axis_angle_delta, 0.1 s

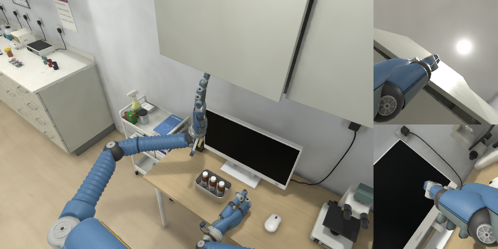R 681 -58 112, 77 63 -10, 64 -77 2, 0, tips 106 152 127, 41 129 167, 9 135 177, -24 126 169. L 755 32 601, 28 -82 50, 9 -49 -86, 43, tips 92 -165 119, 47 -229 154, 4 -240 167, -31 -231 155. Camera 3 -360 1268, 57 47 -67, 61 -79 -3

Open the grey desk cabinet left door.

right position: 0.0 0.0 0.0; rotation: 0.00 0.17 -0.99 0.1; index: 0.0 0.0 0.0; middle: 0.0 0.0 0.0; ring: 0.0 0.0 0.0
left position: -3.5 0.3 0.4; rotation: 0.67 -0.32 -0.67 3.0; gripper: 4.8; thumb: 0.0 0.0 0.0; index: 0.0 0.0 -0.1; middle: 0.5 -1.0 -1.2; ring: 0.0 0.0 0.0
